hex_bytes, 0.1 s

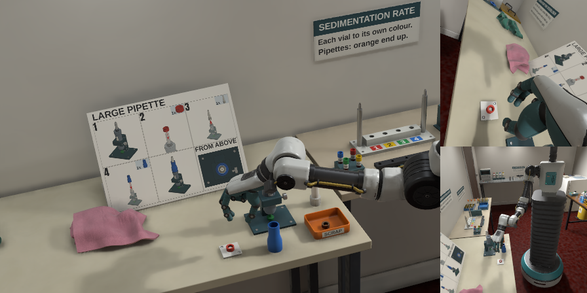R -47 1007 1400, -14 99 4, -95 -14 29, 30, tips 15 25 124, 24 69 125, 6 70 126, -10 40 66, -21 39 60. Base. Camera 1910, -5 50 87, 100 10 0

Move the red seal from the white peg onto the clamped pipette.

83F85B89C882804814B11800800800800800800800800800800800800800800800800800800
